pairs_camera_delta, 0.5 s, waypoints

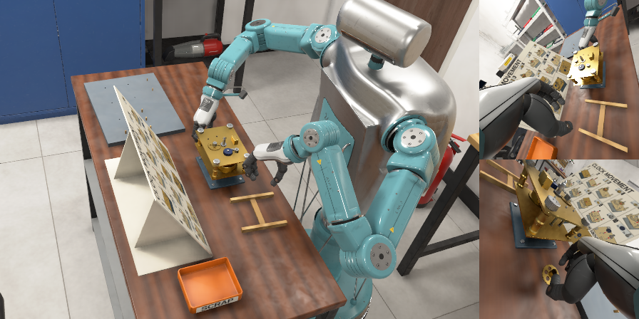R -117 -65 1557, -15 76 63, -45 52 -73, 12, tips 18 27 106, 17 66 108, 7 43 74. L 62 46 1229, -12 73 68, 91 34 -21, 36, tips 15 -21 124, 24 -72 125, 6 -72 125. Base. Camera 1892, 12 -72 -68

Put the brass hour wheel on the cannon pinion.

R: position x=-2 y=+11 z=+10 rotation rx=+0.0 ry=+0.0 rz=+0.1 grip=-1 thumb thumb_x=+0 thumb_y=+1 thumb_z=+0 index index_x=+0 index_y=-2 index_z=+0 middle middle_x=+0 middle_y=+0 middle_z=+0 | L: position x=+0 y=+0 z=+0 grip=+1 thumb thumb_x=+0 thumb_y=+0 thumb_z=+0 index index_x=+0 index_y=+0 index_z=+0 middle middle_x=+0 middle_y=+0 middle_z=+0 | base forward=+0 left=+0 turn_left=+0.0
